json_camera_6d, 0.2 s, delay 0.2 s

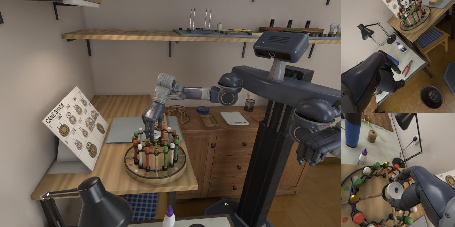R -70 89 895, -3 90 44, -51 37 -78, 43, tips 15 16 124, 24 75 125, 6 74 125, -10 43 56, -22 42 51. L 435 155 637, -3 89 45, 100 6 -4, 7, tips 15 -31 125, 15 -62 125, 6 -44 74, -10 -41 66, -21 -39 59. Base. Camera 639, 3 -90 -44
{"right": {"position": [-0.070, 0.089, 0.895], "rotation": [0.862, 0.248, -0.442, -0.505, 0.370, -0.779], "gripper": 0.043, "thumb": [0.015, 0.016, 0.124], "index": [0.024, 0.075, 0.125], "middle": [0.006, 0.074, 0.125], "ring": [-0.010, 0.043, 0.056], "little": [-0.022, 0.042, 0.051]}, "left": {"position": [0.435, 0.155, 0.637], "rotation": [0.065, -0.444, 0.894, 0.997, 0.058, -0.043], "gripper": 0.007, "thumb": [0.015, -0.031, 0.125], "index": [0.015, -0.062, 0.125], "middle": [0.006, -0.044, 0.074], "ring": [-0.010, -0.041, 0.066], "little": [-0.021, -0.039, 0.059]}, "base": [0.000, 0.000, 0.000]}

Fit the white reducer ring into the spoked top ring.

{"right": {"position": [-0.068, 0.095, 0.898], "rotation": [0.862, 0.251, -0.440, -0.505, 0.373, -0.778], "gripper": 0.029, "thumb": [0.016, 0.030, 0.122], "index": [0.023, 0.068, 0.124], "middle": [0.006, 0.067, 0.123], "ring": [-0.011, 0.043, 0.055], "little": [-0.022, 0.042, 0.051]}, "left": {"position": [0.435, 0.155, 0.637], "rotation": [0.065, -0.444, 0.894, 0.997, 0.057, -0.044], "gripper": 0.007, "thumb": [0.015, -0.032, 0.125], "index": [0.015, -0.063, 0.125], "middle": [0.006, -0.044, 0.075], "ring": [-0.010, -0.041, 0.066], "little": [-0.021, -0.039, 0.059]}, "base": [0.000, 0.000, 0.000]}
